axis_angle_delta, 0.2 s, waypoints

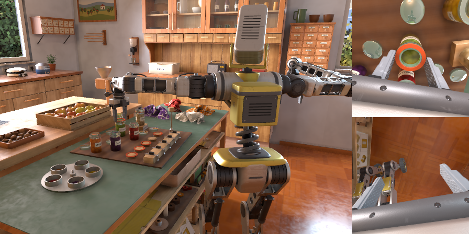R 295 -360 228, 0 0 -100, 0 -100 0, 110. L 425 590 116, 0 0 -100, 70 -71 0, 57. Base. Camera -1090 438 555, 95 -11 -28, -11 -99 1

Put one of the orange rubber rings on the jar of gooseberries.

right position: 0.0 0.0 0.0
left position: 0.0 0.0 -0.6; gripper: 5.3
base: 0.0 0.0 0.0
